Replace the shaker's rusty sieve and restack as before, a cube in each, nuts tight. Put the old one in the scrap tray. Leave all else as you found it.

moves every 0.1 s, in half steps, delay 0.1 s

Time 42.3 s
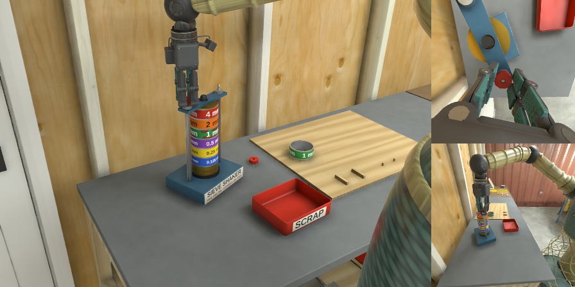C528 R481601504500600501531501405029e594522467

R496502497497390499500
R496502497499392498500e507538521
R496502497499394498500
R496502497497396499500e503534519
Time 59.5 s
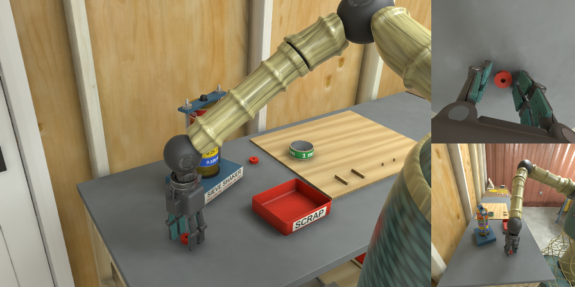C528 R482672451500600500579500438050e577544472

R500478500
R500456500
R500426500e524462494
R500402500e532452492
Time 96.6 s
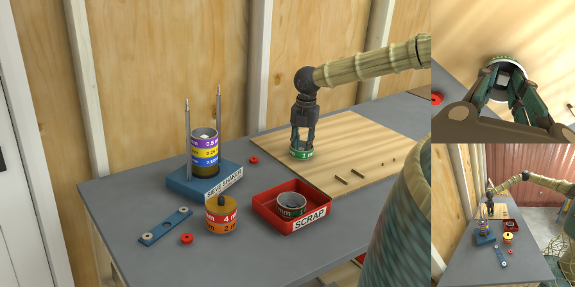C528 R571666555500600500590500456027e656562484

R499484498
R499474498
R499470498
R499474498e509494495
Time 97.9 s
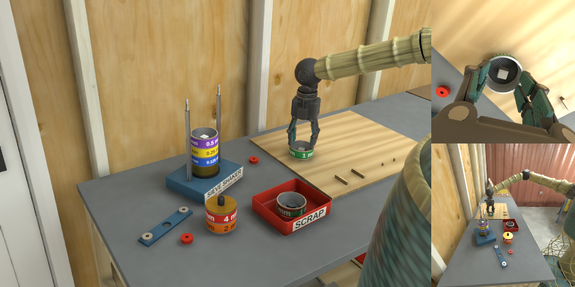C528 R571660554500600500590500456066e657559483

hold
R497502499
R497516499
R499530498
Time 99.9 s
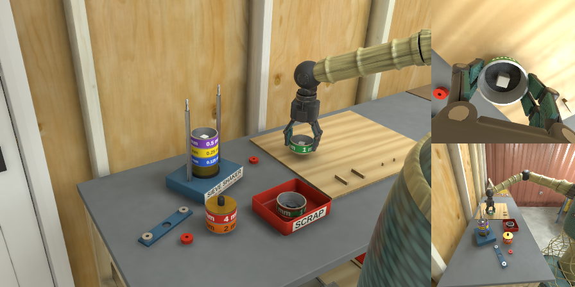C528 R570660554500600500590500457077e657559483

R479400477500494500500e509458486
R472400467498494501500
R463410459498494501500
R451420449500494500500
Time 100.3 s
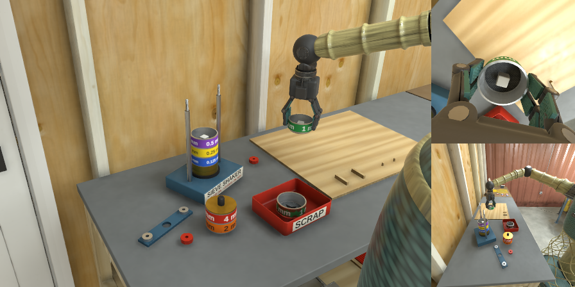C528 R565636548499600500592501461077e659546479

R444430441499494498500e484462490
R438442433499494498500e478468493
R435456428500494500500e475470495
R431470423500494500500e470472495
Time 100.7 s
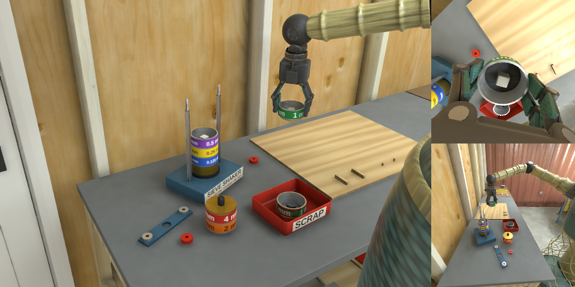C528 R555623537500600500594500465077e656540478

R428478423498494501500e464476496
R427488421498496501500e459480499
R427494421498496501500e457482500
R430496422500494500500e453482500
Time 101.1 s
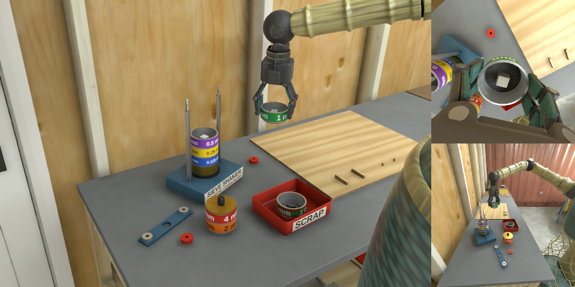C528 R540619520500600500595500468077e648534477

R428498423500494500500e448484500
R419498432498494501500e436486499
R413500451498494501500e426492501
R409500489e417506505
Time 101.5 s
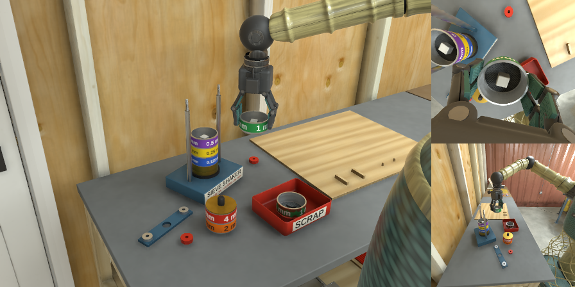C528 R523618504500600500596500472077e636531477

R409500529e411516506
R414500552e412522505
R420500558e416526503
R437500551e433524501
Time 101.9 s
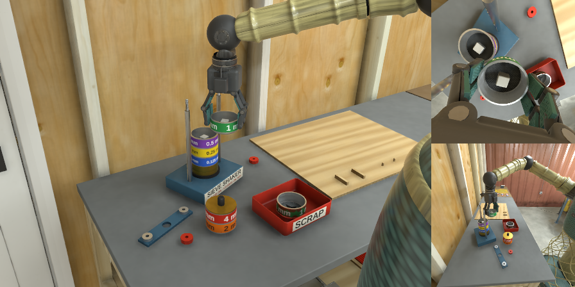C528 R504618507501600499597499474077e617533478

R452502538e448520500
R471508526e467516502
R483520516e479518504
R491528509
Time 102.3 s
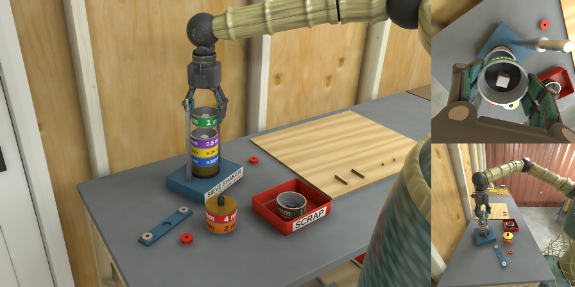C528 R492620516500600499596500474077e603539478

R497528504
R500516500
R502504499
hold
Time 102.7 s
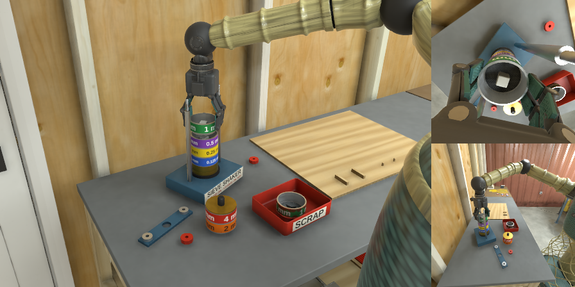C528 R491625517500600500597500474077e602541479

hold
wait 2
R500502500
R500506500
R498510501
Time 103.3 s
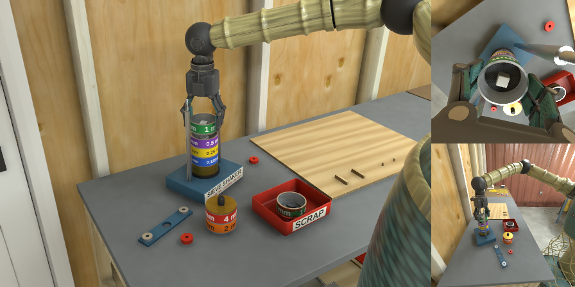C528 R491625517500600500597500474077e602541479

R498510501
R500510500
R502510499
R502510499
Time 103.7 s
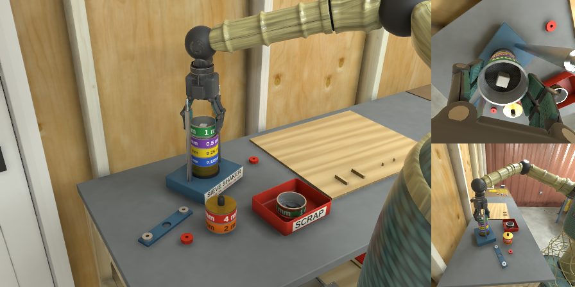C528 R491628517500600500597500474077e602542479

R499510498
R499508498
R500498500
hold
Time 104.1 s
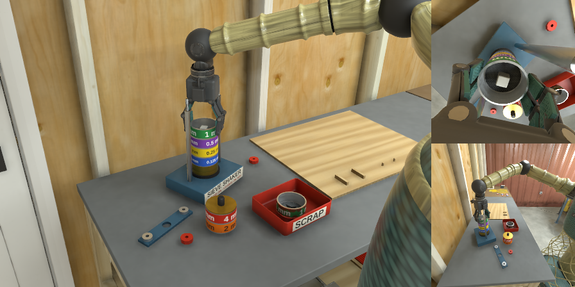C528 R492629517500600500596500474077e602543479

hold
R499500498
hold
hold
R497498499501500502521
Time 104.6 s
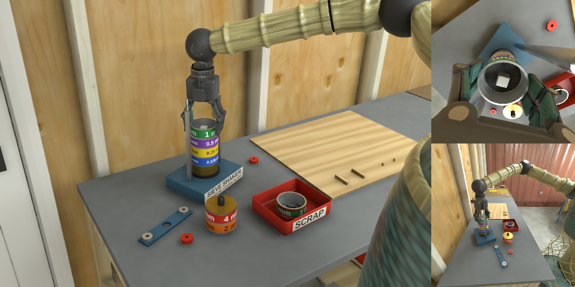C528 R492629517500600500597500474077e602543479

hold
R499496498500500500500
R502494499
R500478500
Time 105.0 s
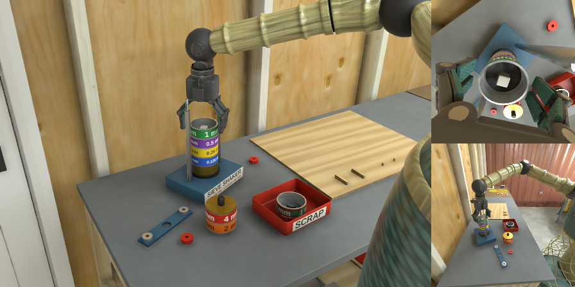C528 R491629517500600500597500474098e602542479

R500462500
R503456496
R507462492
R518476486e524484499
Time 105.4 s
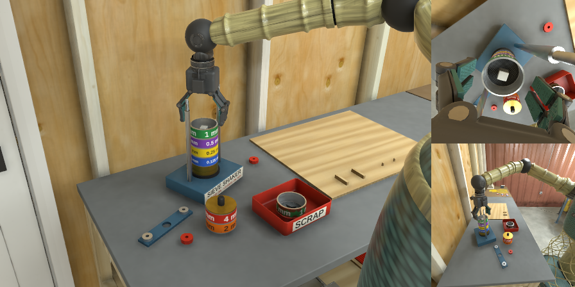C528 R492622517500600500597500474098e603539478

R530488475e538486500
R551498460e559480501
R569498446e576474499
R582496432e590470496
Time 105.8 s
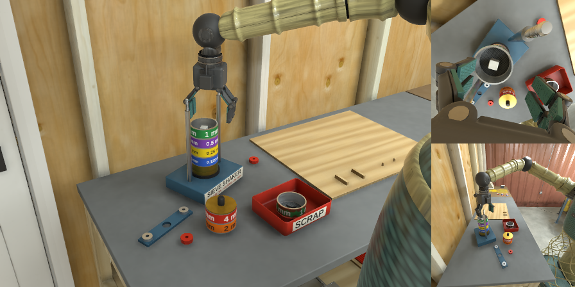C528 R498619512500600500597500474098e611535478

R583500421e590472491
R550500406e554472487
R508504394e511474487
R470518391e470482491
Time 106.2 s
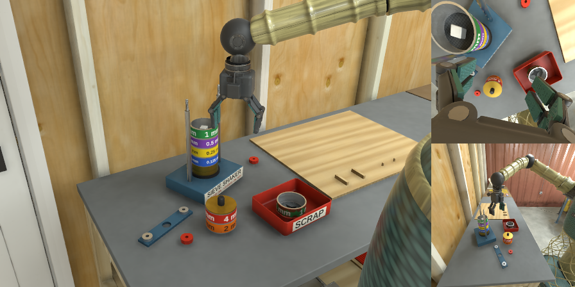C528 R514619495499600501597501474098e628528476

R452536396e445494495
R454564411e435510500
R463586434e438524507
R477598456e447534512
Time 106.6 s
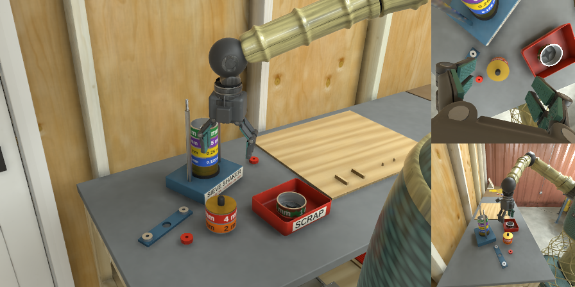C528 R506626473500600501596500474098e619526474

R488594477e460538514
R496574488e475534513
R500548496e487524509
R499524498
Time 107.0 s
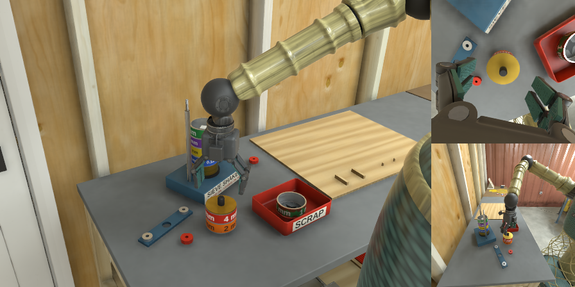C528 R503646467500600500596500474098e609534477

hold
R500498500
hold
hold
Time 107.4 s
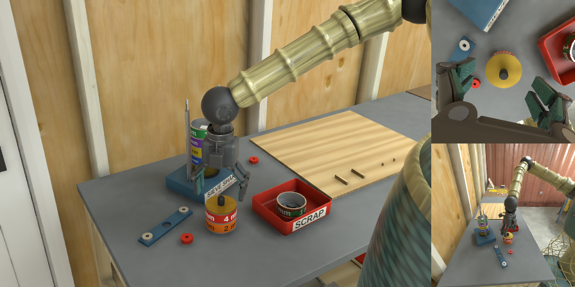C528 R503649466500600500596500474098e608535477

hold
R499518498
R500536500
R500548500e487528509
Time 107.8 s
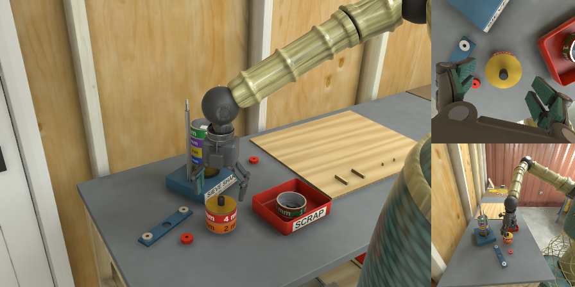C528 R503650466500600500596500474098e608536478

R500550500
R502552499
R500550500
R500544500e488526506
